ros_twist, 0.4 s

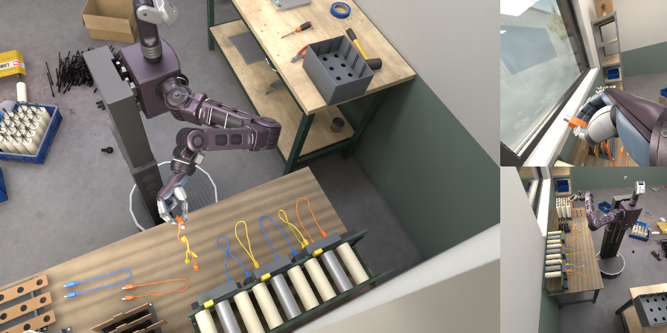R -117 -568 1366, -8 -84 -53, -100 9 0, 10, tips 12 28 104, 20 50 105, 5 50 105, -9 36 47, -18 35 43. Base. Camera -185 -903 2232, 30 38 -87, 86 -50 8

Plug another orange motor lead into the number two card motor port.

twist: {linear: {x: 0.000, y: 0.000, z: 0.000}, angular: {x: 0.00, y: 0.00, z: 0.00}}
gripper: {position: 0.000}
thumb: {thumb_x: 0.000, thumb_y: 0.000, thumb_z: 0.000}
index: {index_x: 0.000, index_y: 0.000, index_z: 0.000}
middle: {middle_x: 0.000, middle_y: 0.000, middle_z: 0.000}
ring: {ring_x: 0.000, ring_y: 0.000, ring_z: 0.000}
little: {little_x: 0.000, little_y: 0.000, little_z: 0.000}
cmd_vel: {linear: {x: 0.000, y: 0.000}, angular: {z: 0.000}}
